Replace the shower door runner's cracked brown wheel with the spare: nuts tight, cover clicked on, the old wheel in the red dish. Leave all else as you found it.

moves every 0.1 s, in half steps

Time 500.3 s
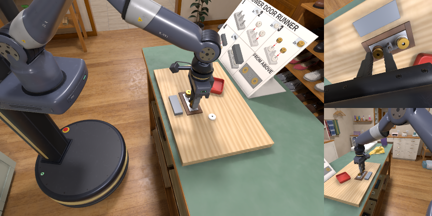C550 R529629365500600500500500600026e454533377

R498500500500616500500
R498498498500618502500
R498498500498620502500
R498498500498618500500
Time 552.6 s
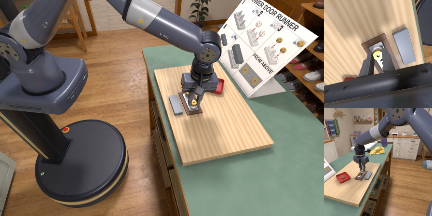C550 R529630364500600500400500501020e455533377

R500500500498608500500
R500500500498606500500
R500500500498604500500
R500500500498604500500
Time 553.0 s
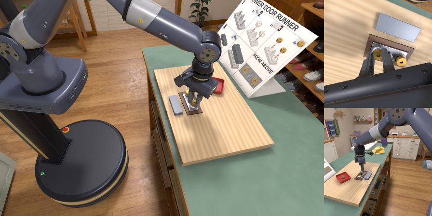C550 R529630364499600500431500573020e455533377

R500500500500606498500
R500500500500606498500
R502500498500606500500
R502500498500606500500
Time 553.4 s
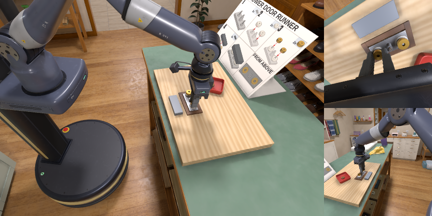C550 R529630365500600500503500600020e455533377

R502500498498606500500
R502500498498606500500
R500500498498604500500
R500500498498606498500
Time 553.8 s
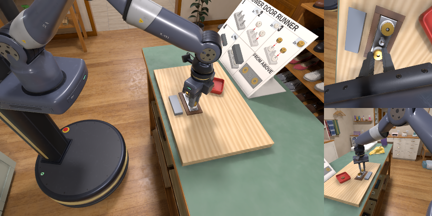C550 R529630365499600500574501568020e455533377

R500500498498606498500
R500500498500606500500
R500500498500606500500
R500500498498606500500
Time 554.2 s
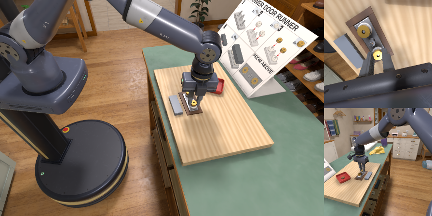C550 R529630365500600500600500494020e455533377

R498500498498606500500
R498500498498606500500
R498500498498606500500
R498500498498606500500
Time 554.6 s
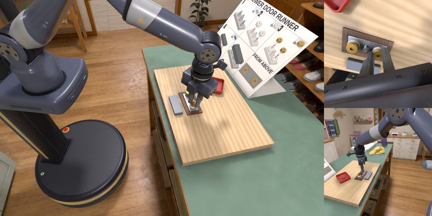C550 R529630365500600500566500425020e455533377

R498500498500608500500
R498498500500490500500
R498498500500446500500
hold
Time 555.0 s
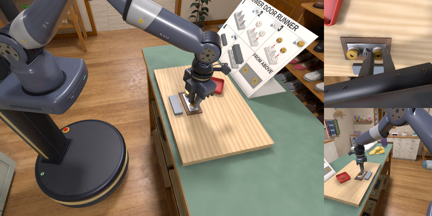C550 R529630365500600500554500416021e455533377

hold
hold
R498498500500500500510
R498498500500500500506
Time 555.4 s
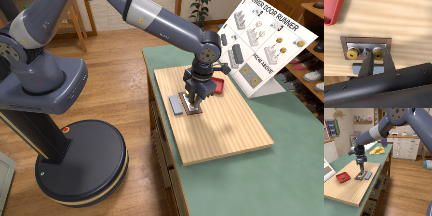C550 R529630365500600500553500415026e455533377

hold
R496490500
R496478500
R492470500502504496500
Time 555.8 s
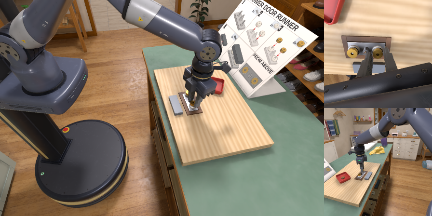C550 R529628365500600500553500415026e454532377

R484470502504510490540
R474478502506516484540
R464488505508520480540
R460496507510522478540
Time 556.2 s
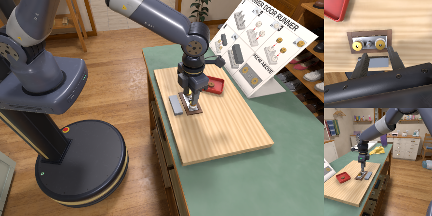C550 R524624365511599503544498410049e446523377

R458498505510522478540
R460498505510522478540
R462500505510522480540
R470510502508516484535
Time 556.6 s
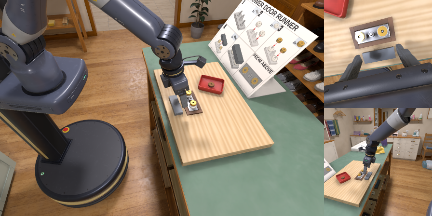C550 R516624367528596507528499404085e436514376

R482518500504510490500
R492514500
R496504500
R498500500
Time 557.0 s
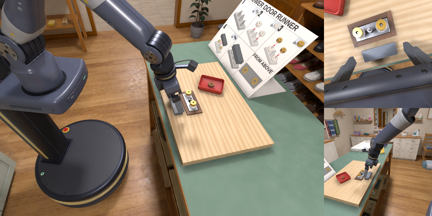C550 R514627367533594508524500403110e435513376

hold
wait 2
R498516500
R498532500
R498538500
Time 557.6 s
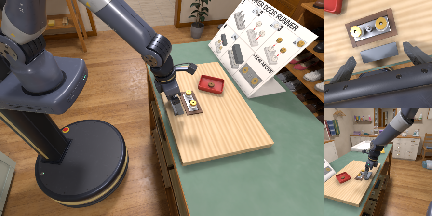C550 R514630367532594508524500403110e437515376

R498530500500500498500
R498520500
R498508500
hold
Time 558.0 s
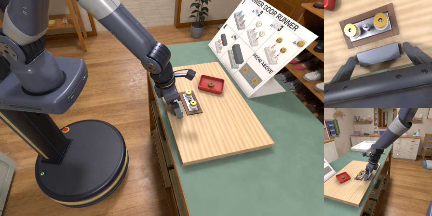C550 R514635367533594508524500403110e439517375

hold
R498498498500500500471
hold
hold
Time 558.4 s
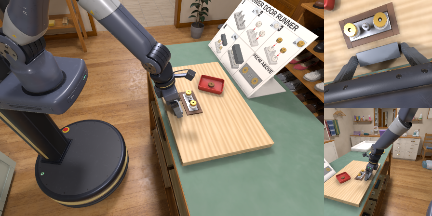C550 R514635367533594508524500403096e439517375

hold
hold
hold
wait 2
R498480500
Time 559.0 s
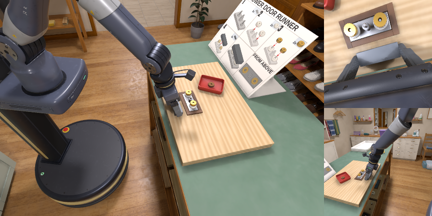C550 R513635367533594508524500403089e439517375

R500460502
R508446504
R522448508
R546464515
